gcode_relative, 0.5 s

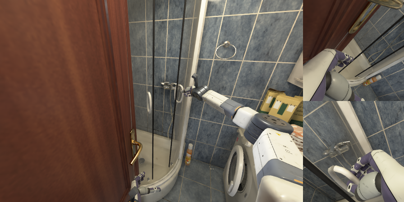R 742 -634 1166, 87 26 -43, 29 -96 0, 8, tips 16 38 121, 21 59 122, 4 65 124, -13 65 122, -28 67 109. L 449 -209 861, 15 -92 -36, -95 -23 20, 96, tips 15 12 123, 21 -106 124, 4 -106 125, -13 -107 122, -28 -104 102. Head -29 26. Camera 131 -43 1483, 79 -43 -44, -48 -88 0

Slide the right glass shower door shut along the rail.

T1 G91 G1 X-5.4 Y13.8 Z0.4 A0.0 B0.0 C0.0 S0.0
T1 M100 (thumb) 0.0 2.2 0.4
T1 M100 (index) -0.6 -5.3 -0.4
T1 M100 (middle) -0.6 -4.7 0.5
T1 M100 (ring) 0.9 -5.1 -1.8
T1 M100 (little) 0.9 -4.3 0.0
T2 G91 G1 X-0.1 Y-0.7 Z0.0
